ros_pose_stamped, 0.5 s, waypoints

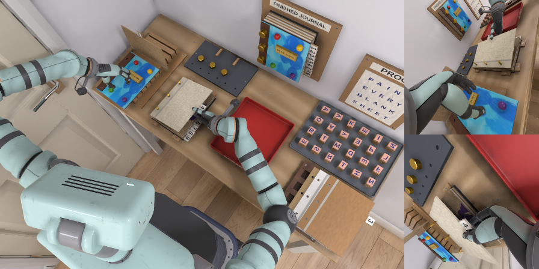R 476 154 62, 7 100 2, 0 2 -100, 0, tips 13 34 104, 19 46 104, 5 45 106. L 413 422 119, 0 0 -100, -83 55 0, 38, tips 12 -14 104, 20 -65 106, 5 -65 105. Base. Camera 163 -223 1029, 24 29 -92, 54 -83 -12
right_pose: {position: {x: 0.4764, y: 0.1544, z: 0.0622}, orientation: {x: -0.699, y: 0.023, z: -0.023, w: 0.714}}
right_gripper: {position: 0.0000}
right_thumb: {thumb_x: 0.0133, thumb_y: 0.0338, thumb_z: 0.1045}
right_index: {index_x: 0.0192, index_y: 0.0457, index_z: 0.1037}
right_middle: {middle_x: 0.0055, middle_y: 0.0454, middle_z: 0.1058}
left_pose: {position: {x: 0.4132, y: 0.4219, z: 0.1194}, orientation: {x: -0.472, y: 0.882, z: 0.000, w: 0.001}}
left_gripper: {position: 0.0378}
left_thumb: {thumb_x: 0.0122, thumb_y: -0.0142, thumb_z: 0.1045}
left_index: {index_x: 0.0203, index_y: -0.0646, index_z: 0.1055}
left_middle: {middle_x: 0.0054, middle_y: -0.0646, middle_z: 0.1053}
base: {forward: 0.0000, left: 0.0000, turn_left: 0.000}

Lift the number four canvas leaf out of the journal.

right_pose: {position: {x: 0.4764, y: 0.1514, z: 0.0664}, orientation: {x: -0.656, y: 0.022, z: -0.024, w: 0.754}}
right_thumb: {thumb_x: 0.0201, thumb_y: 0.0740, thumb_z: 0.0754}
right_index: {index_x: 0.0158, index_y: 0.0288, index_z: 0.0954}
right_middle: {middle_x: 0.0029, middle_y: 0.0233, middle_z: 0.0906}
left_pose: {position: {x: 0.4141, y: 0.4229, z: 0.1185}, orientation: {x: -0.472, y: 0.882, z: 0.000, w: 0.001}}
left_gripper: {position: 0.0380}
left_thumb: {thumb_x: 0.0124, thumb_y: -0.0139, thumb_z: 0.1045}
left_index: {index_x: 0.0203, index_y: -0.0641, index_z: 0.1055}
left_middle: {middle_x: 0.0053, middle_y: -0.0642, middle_z: 0.1052}
base: {forward: 0.0000, left: 0.0001, turn_left: 0.000}
